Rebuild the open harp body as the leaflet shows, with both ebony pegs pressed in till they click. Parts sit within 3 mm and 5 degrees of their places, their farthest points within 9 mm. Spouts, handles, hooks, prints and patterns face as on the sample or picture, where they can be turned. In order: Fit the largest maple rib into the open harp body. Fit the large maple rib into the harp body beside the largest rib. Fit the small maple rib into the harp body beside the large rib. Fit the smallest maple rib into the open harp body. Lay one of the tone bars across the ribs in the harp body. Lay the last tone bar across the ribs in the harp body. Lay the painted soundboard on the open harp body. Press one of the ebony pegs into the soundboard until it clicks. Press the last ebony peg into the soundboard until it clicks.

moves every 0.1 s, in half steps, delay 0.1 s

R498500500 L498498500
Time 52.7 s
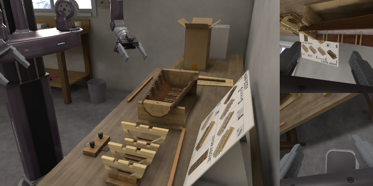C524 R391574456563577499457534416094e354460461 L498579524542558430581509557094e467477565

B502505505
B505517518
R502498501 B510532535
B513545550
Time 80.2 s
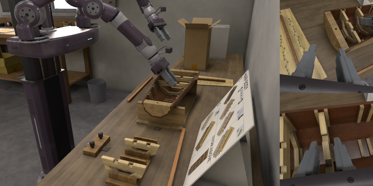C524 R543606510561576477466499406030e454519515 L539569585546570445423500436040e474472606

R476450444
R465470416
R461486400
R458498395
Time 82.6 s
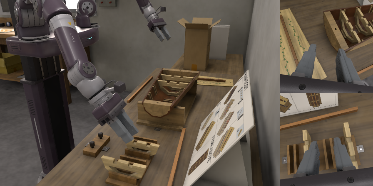C524 R497605393559578480466501406030e433513447 L539569585546570445423500436040e474472606

R481506455
R490502478
hold
hold
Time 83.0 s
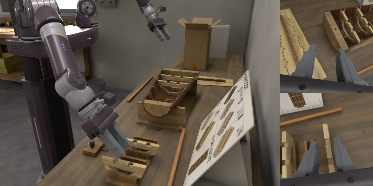C524 R493607383559578479466501406030e430519441 L539569585546570445423500436040e474472606

hold
hold
hold
R501498504
hold
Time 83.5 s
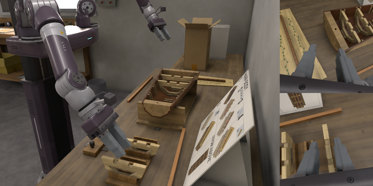C524 R493607382559578479466500406030e430519441 L539569585546570445423500436040e474472606

hold
hold
R498512500
R498528500
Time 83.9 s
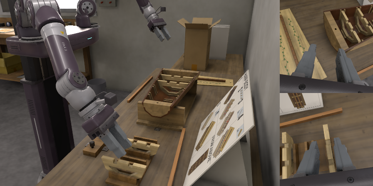C524 R493607383559578479466500406030e430519441 L539569585546570445423500436040e474472606

R498538500
R500536500
R499534502
R499526502
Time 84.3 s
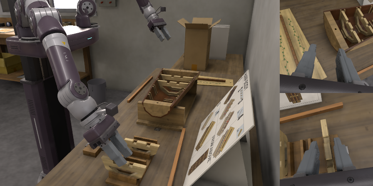C524 R494616383559578479466501406030e431526441 L539569585546570445423500436040e474472606

R498512500
hold
R498498500
R499498502500500500470
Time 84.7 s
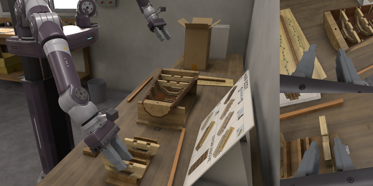C524 R493618383559578479466500406030e431530441 L539569585546570445423500436040e474472606

hold
hold
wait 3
R498470500
R498440500
